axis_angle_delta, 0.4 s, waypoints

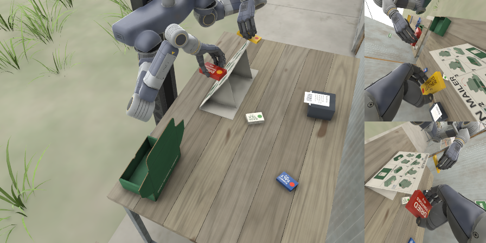R 375 -148 1182, 42 -1 -91, 0 100 -1, 52, tips 15 14 124, 21 81 125, 4 81 125, -13 76 121, -28 78 110. L 374 152 1183, 44 6 -90, -15 99 0, 37, tips 15 -20 124, 21 -71 125, 4 -72 126, -12 -66 122, -27 -68 109. Base. Camera 883 -888 1922, -45 47 -76, 78 62 -9

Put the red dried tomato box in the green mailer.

right position: 0.0 0.0 0.0; rotation: 0.98 -0.19 0.04 0.1; gripper: 3.7; thumb: 0.1 1.4 -0.1; index: -0.1 -0.8 -0.1; middle: 0.1 -0.3 0.0; ring: 0.0 -0.2 0.0; little: 0.0 0.0 0.0
left position: 0.0 0.0 0.0; rotation: 0.88 -0.19 0.44 0.1; gripper: 2.2; thumb: 0.1 -1.2 -0.2; index: -0.1 0.8 -0.2; middle: 0.0 0.3 -0.1; ring: 0.0 0.0 0.0; little: 0.0 0.0 0.0
base: -2.4 -9.2 1.9
